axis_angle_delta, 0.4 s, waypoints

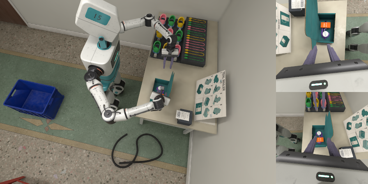R 548 -169 1088, 10 66 -74, 98 -18 -2, 45. L 554 114 1030, 9 -30 -95, -98 -18 -4, 45. Base. Camera 461 -688 2159, -8 41 -91, 97 24 2

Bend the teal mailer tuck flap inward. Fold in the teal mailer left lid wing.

right position: 5.4 1.5 -0.1; rotation: 0.25 -0.50 0.83 11.2; gripper: 4.5
left position: 5.1 3.0 0.0; rotation: 0.05 -0.09 -1.00 10.7
